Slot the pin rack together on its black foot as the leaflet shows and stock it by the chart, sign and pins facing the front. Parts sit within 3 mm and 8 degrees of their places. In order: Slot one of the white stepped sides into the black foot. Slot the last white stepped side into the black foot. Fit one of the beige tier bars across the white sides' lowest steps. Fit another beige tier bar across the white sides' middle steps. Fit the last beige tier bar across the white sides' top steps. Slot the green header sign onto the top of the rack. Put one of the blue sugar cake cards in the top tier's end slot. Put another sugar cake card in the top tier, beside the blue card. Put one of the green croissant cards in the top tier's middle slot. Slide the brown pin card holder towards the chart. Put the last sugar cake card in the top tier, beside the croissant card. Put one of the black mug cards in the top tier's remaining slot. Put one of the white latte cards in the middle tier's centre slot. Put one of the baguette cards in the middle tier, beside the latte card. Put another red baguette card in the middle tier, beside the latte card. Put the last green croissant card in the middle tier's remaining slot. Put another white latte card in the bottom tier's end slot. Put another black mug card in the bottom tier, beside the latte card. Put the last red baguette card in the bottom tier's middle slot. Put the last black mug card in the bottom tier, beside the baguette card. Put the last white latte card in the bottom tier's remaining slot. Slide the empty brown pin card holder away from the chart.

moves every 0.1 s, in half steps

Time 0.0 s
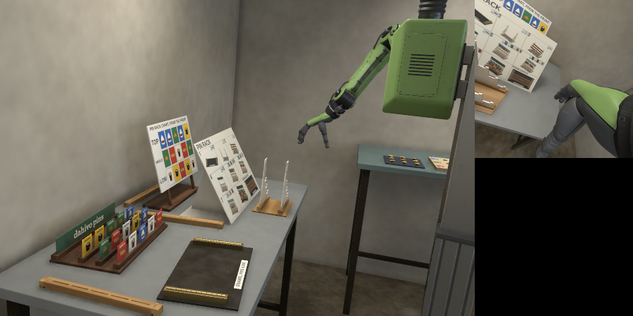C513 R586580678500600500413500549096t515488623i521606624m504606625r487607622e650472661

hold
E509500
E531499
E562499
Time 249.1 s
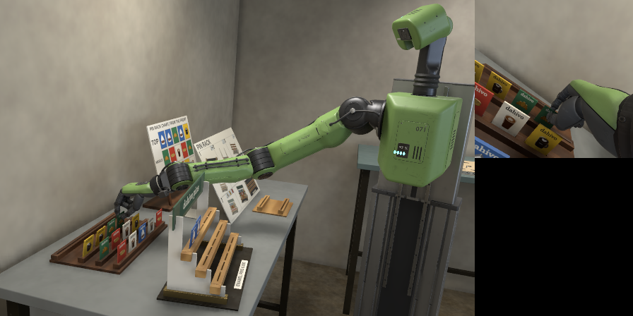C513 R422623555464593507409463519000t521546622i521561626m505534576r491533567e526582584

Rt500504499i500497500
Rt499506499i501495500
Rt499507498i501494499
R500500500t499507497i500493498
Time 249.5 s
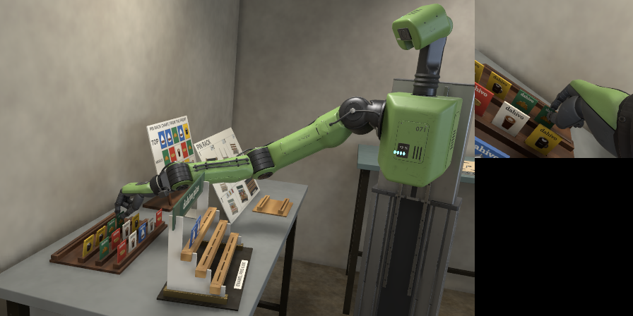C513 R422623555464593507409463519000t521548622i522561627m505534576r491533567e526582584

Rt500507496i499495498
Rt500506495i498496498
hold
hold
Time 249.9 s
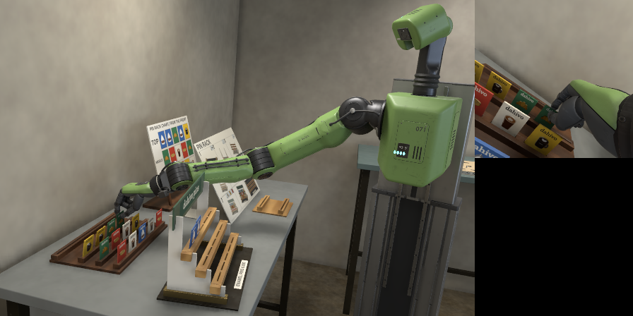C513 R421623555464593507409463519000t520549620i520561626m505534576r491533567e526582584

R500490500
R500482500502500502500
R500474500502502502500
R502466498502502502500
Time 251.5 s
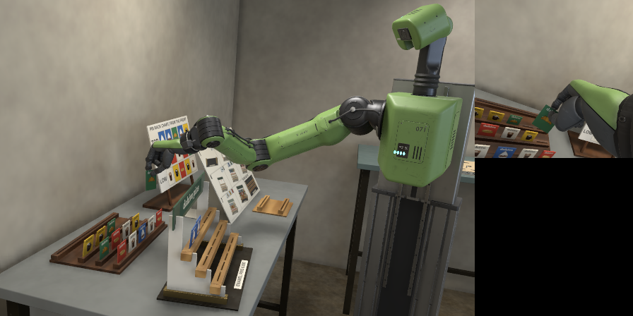C513 R448584544466594509421466551000t520550619i520561626m505534576r491533567e522576585

R529498492492510497500
hold
R500500498
R500500498
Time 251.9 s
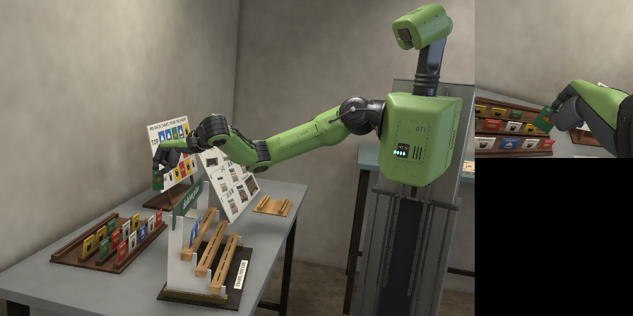C513 R452584543467594507423469556000t520550619i520561626m505534576r491533567e523576584

hold
B495500502
B486500505
B475500508
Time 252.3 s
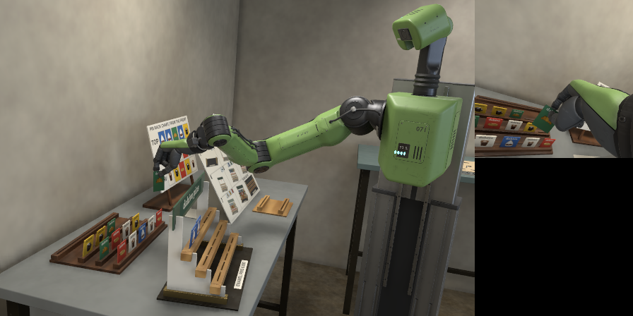C513 R453585543468594507422469555000t520550619i520561626m505534576r491533567e524577585

B466500511
B457499515
B449499518
B443499519
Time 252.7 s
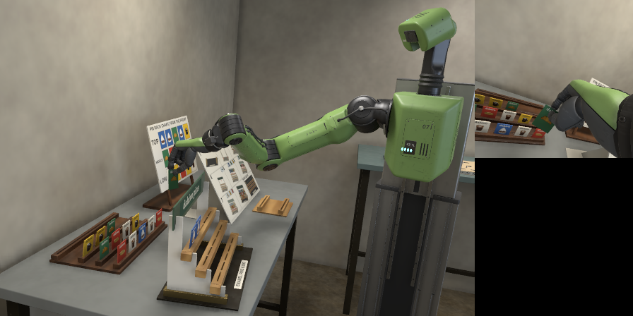C513 R464584550467594506420469552000t520550619i520561626m505534576r491533567e532577595

B438499520
B434499522
B432499523
B432498524
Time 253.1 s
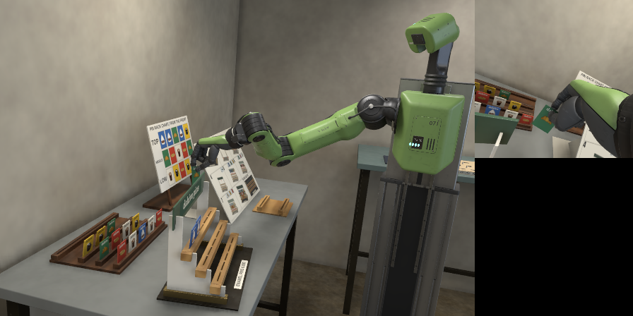C513 R479584563467594503417469547000t520550619i520561626m505534576r491533567e545577612

R501500498 B433498524
B436499521
B440499519
B446499519
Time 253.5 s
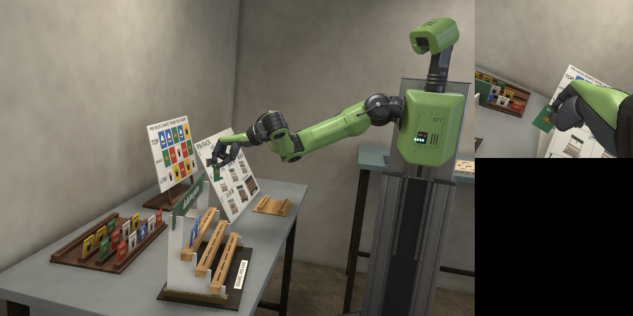C513 R494584576467594501414469541000t520550619i520561626m505534576r491533567e556577629

B453499517
R499502497 B462499513
B471499510
B480500506
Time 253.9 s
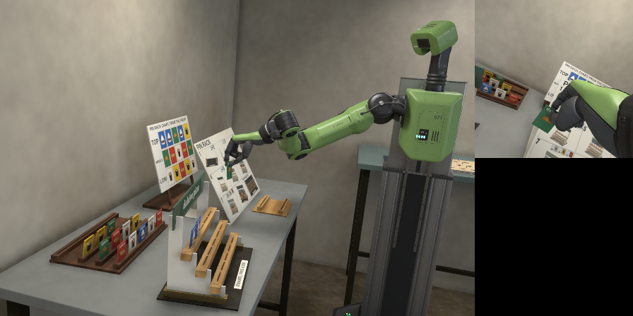C513 R503584584466594499412469537000t520550619i520561626m505534576r491533567e563577640

B490500502
B503500504
B517500511
B530500522
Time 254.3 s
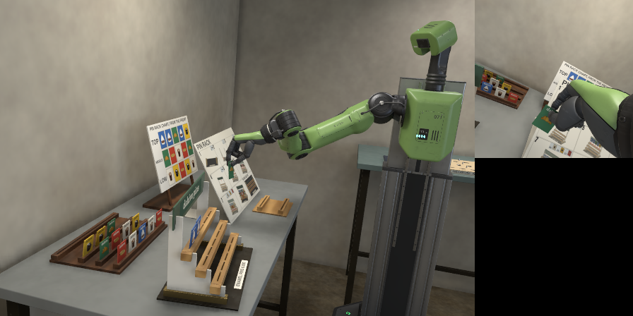C513 R504584582466594499412469536000t520550619i520561626m505534576r491533567e563577638

R499502491 B542501532
B552502539
B558502541
B560502541
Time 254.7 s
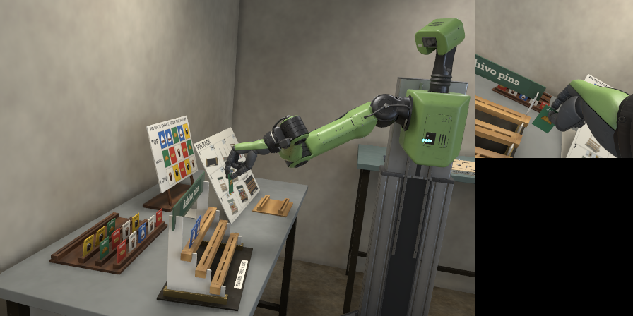C513 R504584542467594495409469526000t520550619i520561626m505534576r491533567e557577605

R501500498500500500500 B559502540
B554502537
B546502531
B534501523
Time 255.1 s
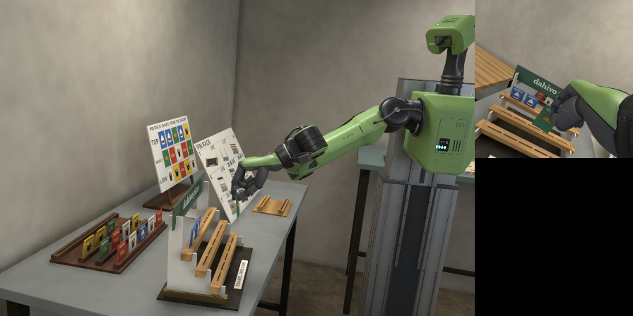C513 R510585499468594492406469516000t520550619i520561626m505534576r491533567e555577568

R501496506 B521501512
R500496510
hold
hold
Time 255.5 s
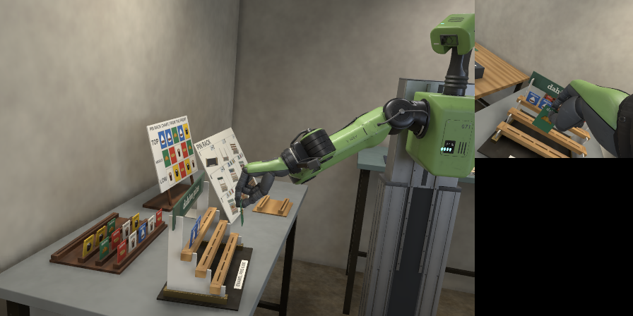C513 R511584491468594491406469514000t520550619i520561626m505534576r491533567e555577561

hold
hold
R483508507502502504500
R463516520504504508500
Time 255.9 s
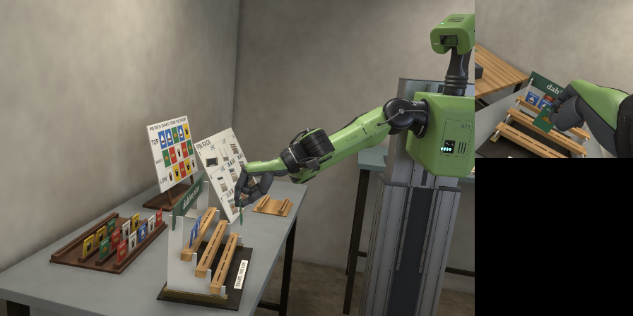C513 R510585492467594492406468514000t520550619i520561626m505534576r491533567e554576562

R449522530506506509500
R439524533506506512500
R437522536508504513500
R439518537506504512500
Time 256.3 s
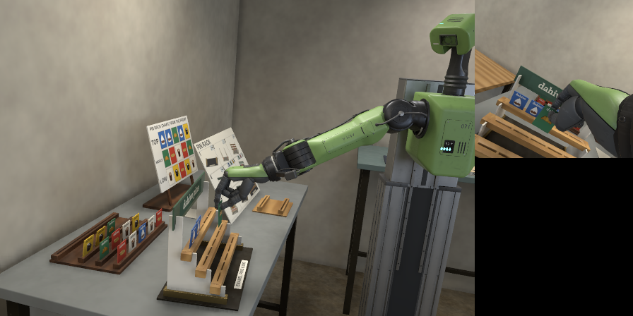C513 R497590500459591498410460516000t520550619i520561626m505534576r491533567e551573569

R447512536505504511500
R457508528505502511500
R476504517
hold
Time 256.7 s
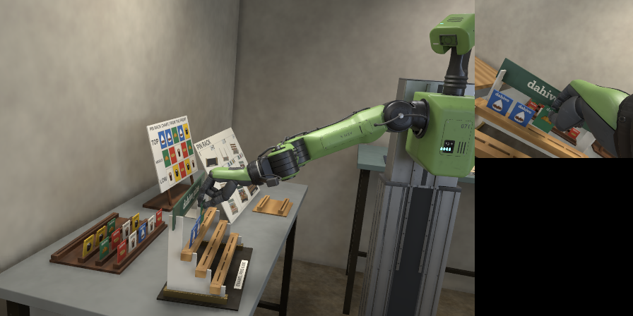C513 R487592506453588502413453516000t520550619i520561626m505534576r491533567e549569573

hold
hold
hold
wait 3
R502508501500502497500
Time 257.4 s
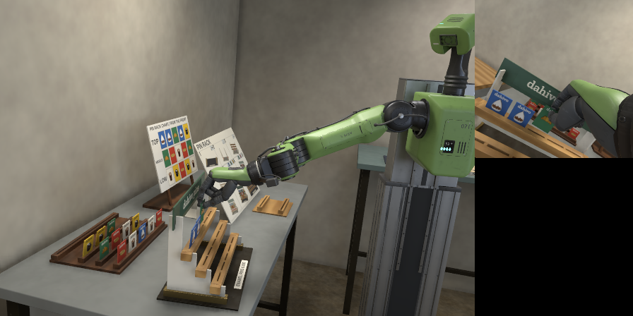C513 R487592506453588502413453516000t520550619i520561626m505534576r491533567e549569574

R501514498501502496500
R501514498
R501508498
R500504500500500500500
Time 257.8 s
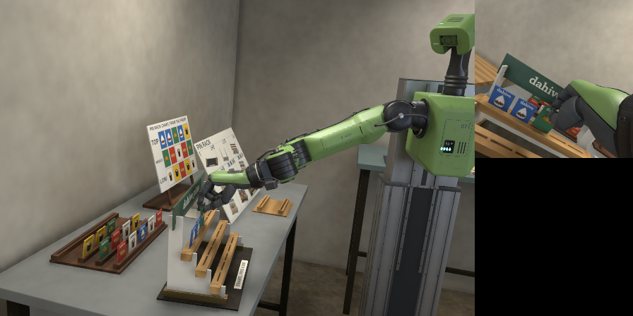C513 R487595506455589502412455517000t520550619i520561626m505534576r491533567e550571573

R500504500
hold
R502502501
R502504501
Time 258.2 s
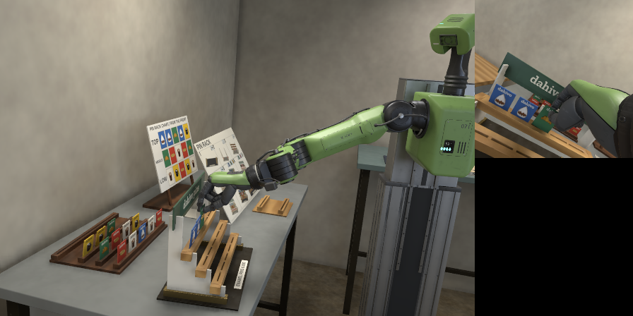C513 R487595506455589502412455517000t520550619i520561626m505534576r491533567e550571573

R500504500
R500504500
R500502500500500500500
hold
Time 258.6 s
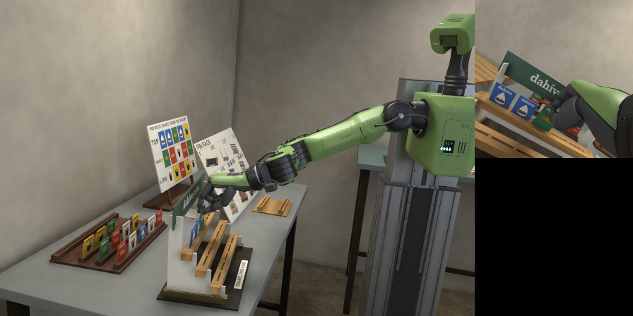C513 R487596506455589502412455516000t520550619i520561626m505534576r491533567e550571573

hold
R501502498
R503506500498500499500
R503506500
R501506498
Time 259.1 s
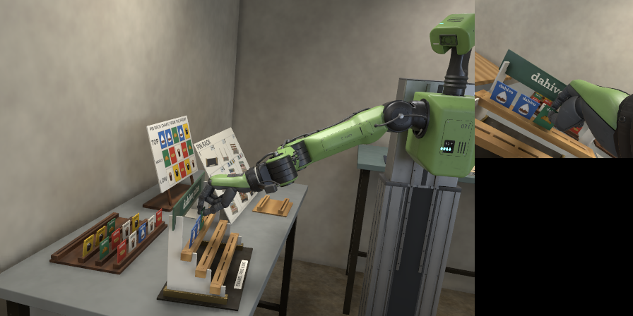C513 R488597506455590501412456517000t520550619i520561626m505534576r491533567e550571573

hold
hold
hold
Rt502490504i500508500
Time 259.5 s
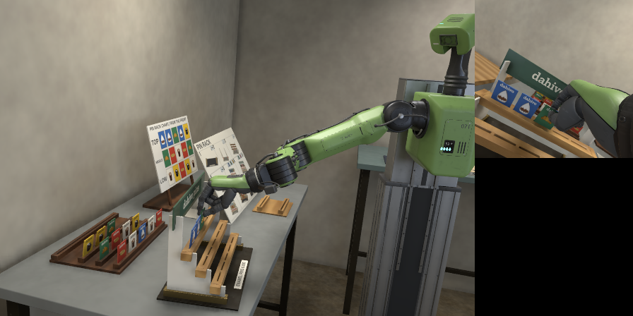C513 R488598506456590501412456517000t520550619i520562626m505534576r491533567e551572573

Rt504484506
Rt505480506i499508499
Rt500496502i500502500
Rt497505499i501499500
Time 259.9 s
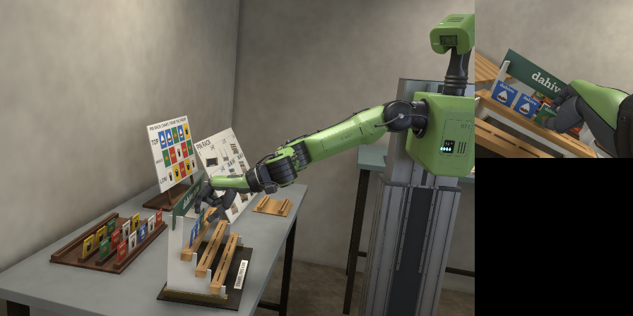C513 R488598506456590501412456517003t523534625i520570625m505534576r491533567e551572573

Rt496508499i501498500
hold
Ri500499500
Rt499501500
hold
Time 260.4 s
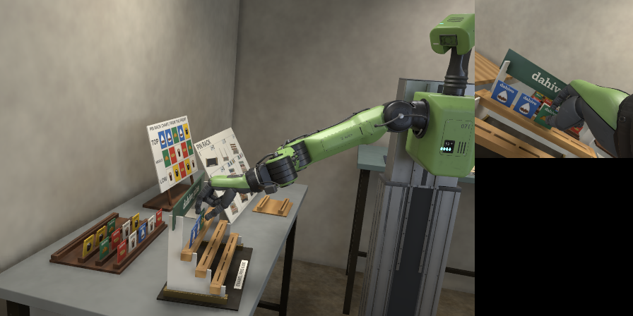C513 R488598506456590501412456517000t520541624i521567625m505534576r491533567e551572573

hold
R500488500
R501476498502500501500
R501468498503500502500
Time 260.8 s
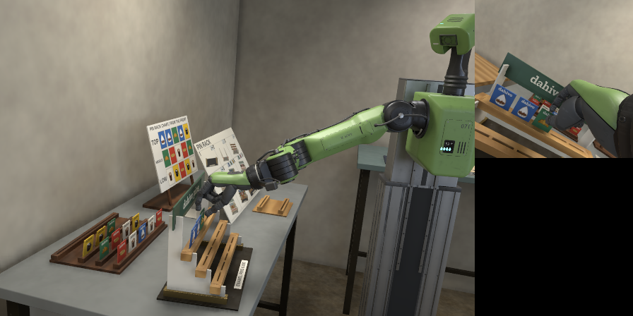C513 R488594505455589502412455516000t520541624i521567625m505534576r491533567e550571573

R507464497
R529450487
R555442475500496497500
R566448459499488492500
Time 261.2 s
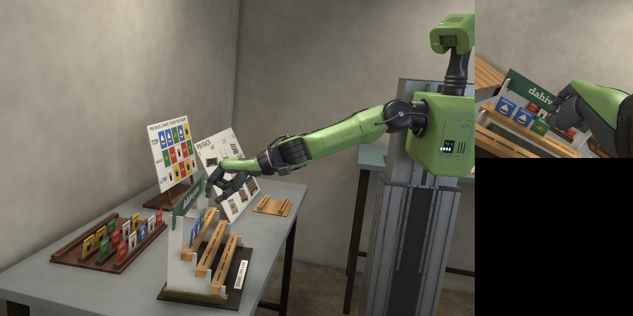C513 R496584502456590501411456514000t520541624i521567625m505534576r491533567e550569570

R565460444497482488500
R559474432497476483500
R557482425497474483500
R558484423499472484500
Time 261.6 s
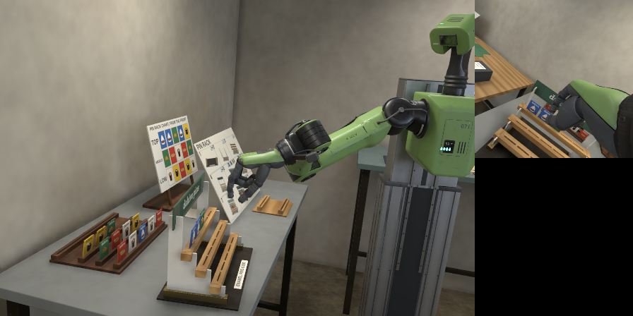C513 R509578486468594492405467498000t520541624i521567625m505534576r491533567e554574558

R559484425499472484500
R564484425502472484500
R565486426502472484500
R568484430502472487500
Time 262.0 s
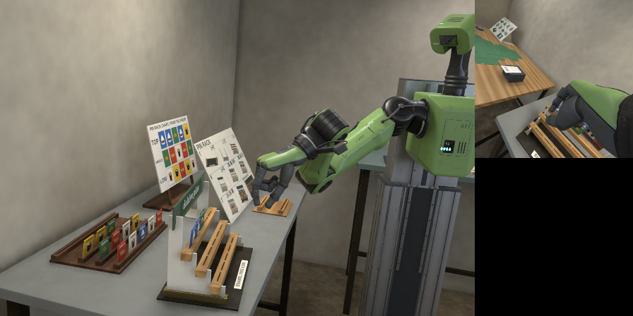C513 R523575470481598488405479478000t520541624i521567625m505534576r491533567e562578543

R569484432502472487500
R572484434505470486500
R574484435507470487500
R576482436505470489500
